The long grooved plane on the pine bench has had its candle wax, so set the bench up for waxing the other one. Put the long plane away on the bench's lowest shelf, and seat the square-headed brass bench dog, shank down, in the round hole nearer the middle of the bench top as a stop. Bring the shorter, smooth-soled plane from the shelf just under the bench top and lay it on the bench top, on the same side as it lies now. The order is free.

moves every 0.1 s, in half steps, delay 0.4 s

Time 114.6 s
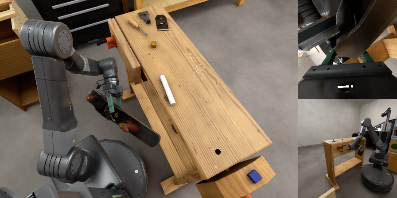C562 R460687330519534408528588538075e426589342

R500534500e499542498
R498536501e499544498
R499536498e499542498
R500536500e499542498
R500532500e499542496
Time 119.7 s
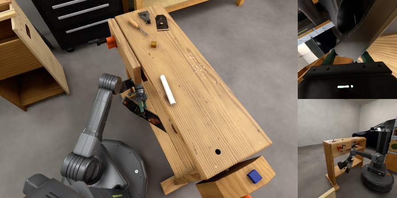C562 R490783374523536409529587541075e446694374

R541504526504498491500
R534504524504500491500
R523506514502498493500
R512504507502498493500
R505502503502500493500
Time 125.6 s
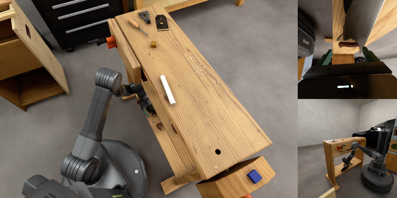C562 R506785371549571449572500569098e450665362

R499470401505498505490
R503468401505496505500
R506468403506496507490
R506470403507496509500
R506470405506496507493
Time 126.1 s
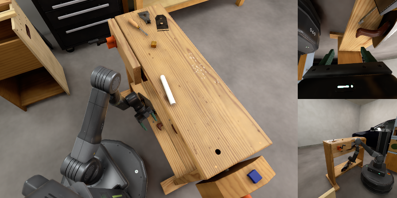C562 R501778344548573451571500570086e453650351

R506470411505496505500
R504474420505496505497
R504482441504498505500
R502488464
R500494485
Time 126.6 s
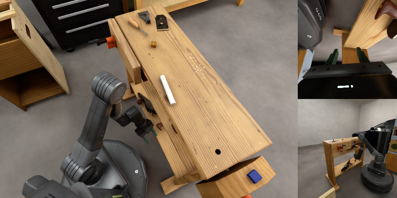C562 R503770318546578458568500573059e461636332

R499498496500500500500
hold
R500498500
hold
R500494500e502494499
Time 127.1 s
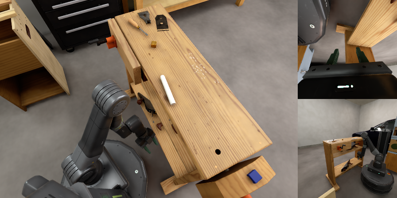C562 R504766305544581461567500574056e465630318

R500484500e502486501
R500472500e502474501
R498464501e502464501
R498456499e499456498
R499446498e492450494
R500446500e492450494
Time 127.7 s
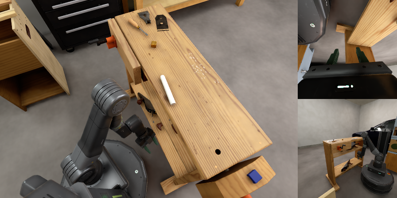C562 R504764305544581461567500574056e465628318

R499450502e495454497
R498456501e500458500
R499460498e504460501
R499460498e504460501
R500456500e500458500
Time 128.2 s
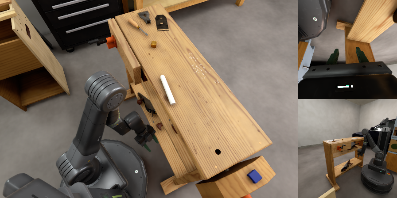C562 R504751305544581461567500574056e464616317

R498458501e500458500
R498458501e500460500
R498460501e502460501
R500458500e502458499
R499458498e502458499
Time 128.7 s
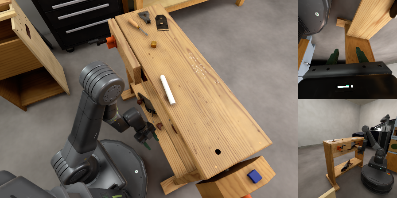C562 R504740305544581461567500574056e464605317

R499458498e502458499
R498458501e502460501
R498456501e500458500
R498456501e500458500
R500456500e502458499
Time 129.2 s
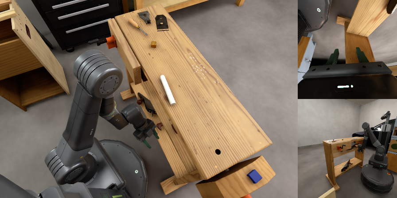C562 R504729305544581461567500574056e464594317

R500458500e504460501
R498464499e509464504
R498474499e512472505
R500484500e507484504
hold
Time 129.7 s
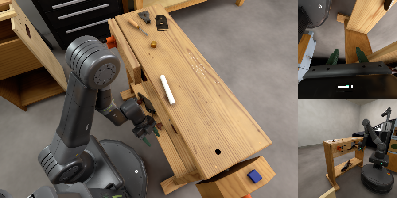C562 R504717305544581461567500574056e464583317

hold
hold
hold
R498498499
R496500499501498502500
R491502498502498506500
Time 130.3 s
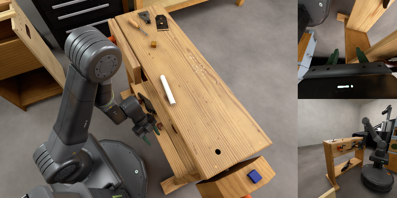C562 R504713305544581461567500574056e466577318

R487506499501496510500
R483510499502494514500
R479514500503492518500
R473516501504490522500
R470516504506488523500
R467518509509486524500
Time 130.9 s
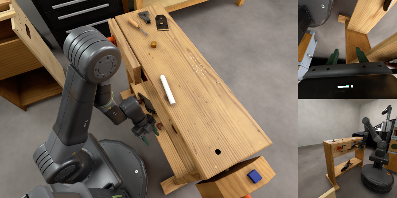C562 R503714305541583462566503575056e465576318

R466518512512482528500
R466518518516480527500
R469514523521478523500
R473512528524476520500
R476508532527472515500
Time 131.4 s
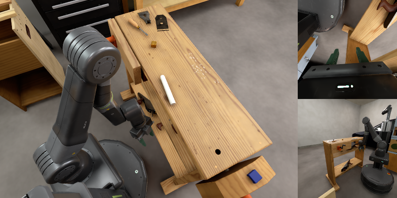C562 R496718306527591469556511582056e465576317

R483504536530470510500e500496492
R490498538532470503500e496496495
R501492541534470495500e498496494
R510486537532470487500
R520478534529472479500
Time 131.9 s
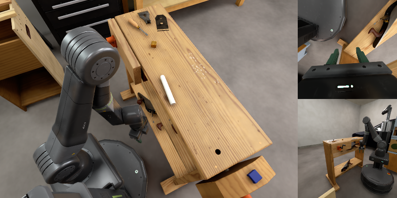C562 R489722312512599492535503594056e465575315

R529474529527474472500
R536470523522476467500
R541466513516478462500
R545460506511480457500
R547460497506484455500
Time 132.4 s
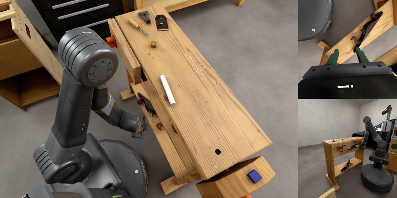C562 R490719322516596524508474596056e464573313

R545458489502488454500
R543458482496492455500
R539460477492494457500
R536462473489496460500
R531464470486498465500
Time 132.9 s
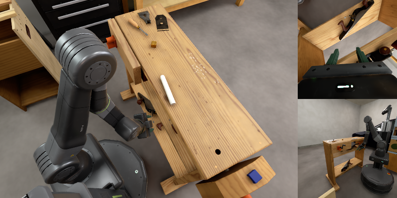C562 R501710326541581543478464590056e464572311

R527466472485500469500
R522472473486502473500
R516476477487502477500
R511482480489502482500
R506486486492502488500
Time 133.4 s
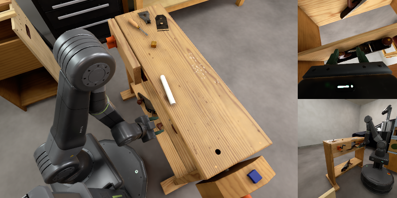C562 R512700319566564540462482591056e464571309

R502492491496502493500
R499496496
hold
hold
hold
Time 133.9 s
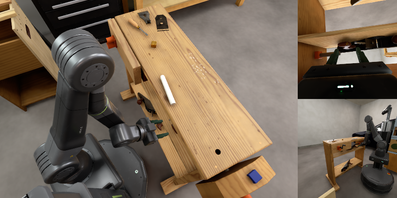C562 R516694314578554533462499592056e464571309

R507500504
R517500508
R528498511
R535498513
R531498514
R521500509
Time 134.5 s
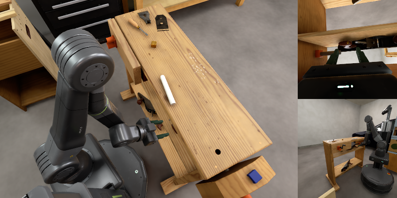C562 R517694313578553532462500593056e464571309

R509498504
R502498501
hold
hold
R507502504
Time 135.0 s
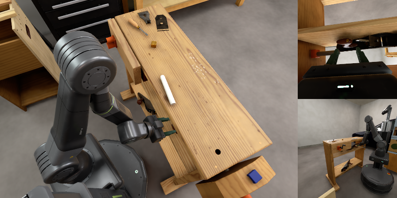C562 R525694316578553532462500593056e465571307

R521504507500502500500
R537512513
R546518516500502500500
R544526515500502500500
R532528512
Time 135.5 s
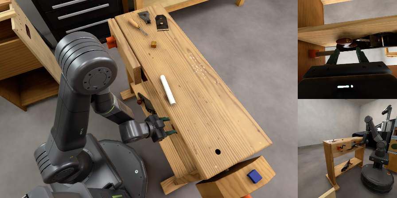C562 R527694317578553532462500593056e465571307

R521526509
R514520506
R507510504
hold
hold
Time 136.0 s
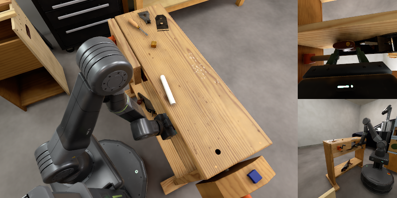C562 R537700321579553531464500593056e473577310

R498498499500500500460
R498500499500500500460
R498500501499500498460
hold
R498498501500500500460
R498498501500500500490
R498498501502500499490
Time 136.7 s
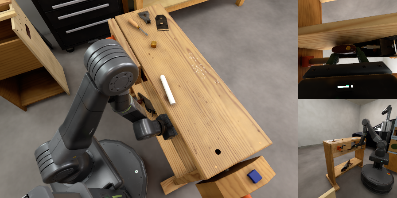C562 R539703321579553531464500593056e476580312

R498498501502500499490
hold
hold
hold
hold
hold
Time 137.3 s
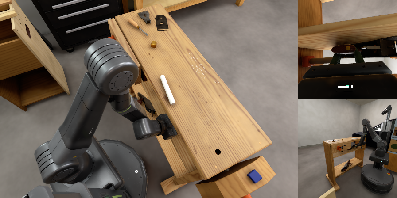C562 R539703321579553530465501594039e476580312

R493498512
R486496525
R477496544502500499500
R470496550501502498500
R462496534501514498500
R455494509501524498500
R452494493501528498500
R455494488501528496500
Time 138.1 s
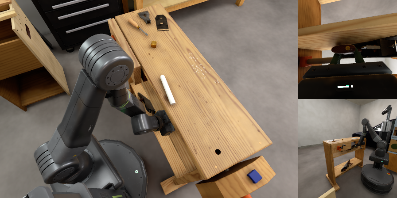C562 R536703327579554528467500594039e473579315

R457496487501528496500
R456496485499528496500
R458496485499528498500
R460496482499528498500
R463496479499530498500
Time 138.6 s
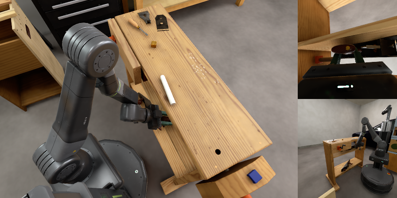C562 R524703327584554507492500600039e463578323

R465496479499530498500
R467496478499532496500
R466498476499532498500
R470498473499534498500
R473498472499534498500
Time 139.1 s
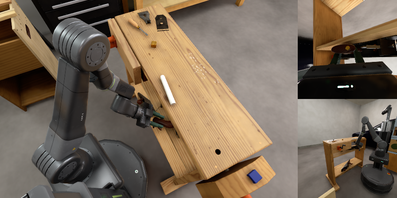C562 R514702323582554484520500598039e457577326

R478498473499534498500
R480498472501534496500
R482498472501534496500
R483498469499532498500
R487498475498526499500
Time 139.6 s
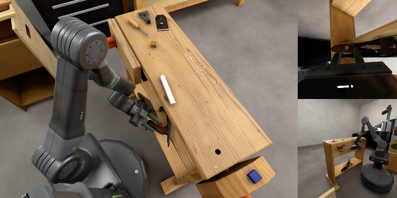C562 R506702317574554460547501588038e456577328

R491498482499518498500
R495500489
hold
hold
hold
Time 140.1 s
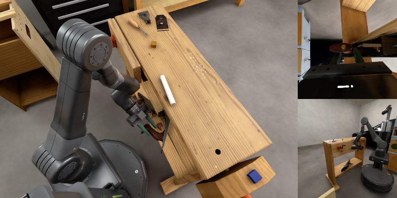C562 R502702312562553443568500574038e459578328

R501500496500502500522
hold
hold
hold
hold
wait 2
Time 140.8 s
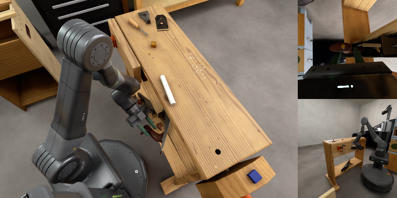C562 R502702311561553441569500572042e459578327

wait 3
R499498502
hold
hold
R500500500
hold
R499498498
